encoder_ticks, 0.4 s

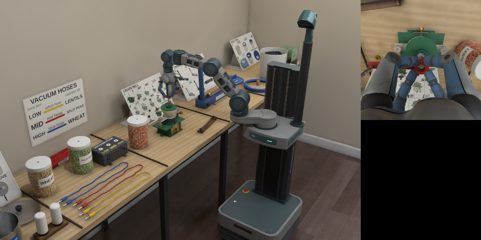R joints 51 21 35 54 2 91 -32, 307 -571 268, 0 0 -100, 74 -67 0, 27, tips 0 -21 157, 23 0 157, 0 25 157, -24 0 157. Torso joints 579. Base. Camera 2140 955 1280, -70 -55 -45, -61 79 -1
2630,2283,2441,2663,2072,3086,1689,27,0,-21,157,23,0,157,0,25,157,-24,0,157,579,0,0,2048

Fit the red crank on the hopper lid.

2625,2290,2441,2674,2073,3076,1686,12,0,-9,151,10,0,151,3,6,148,-6,0,149,579,0,0,2048
